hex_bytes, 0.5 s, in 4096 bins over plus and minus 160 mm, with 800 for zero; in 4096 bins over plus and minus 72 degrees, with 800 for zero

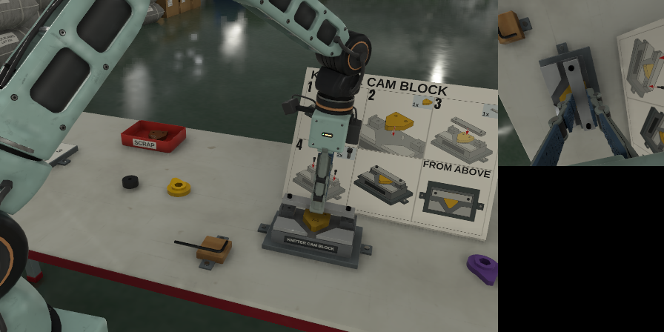R 146 443 695, -3 100 0, 29 1 96, 23. Base. Camera 530, 1 48 88, 100 -3 0

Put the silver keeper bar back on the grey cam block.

7E580385D80483C7FFFFF800800800
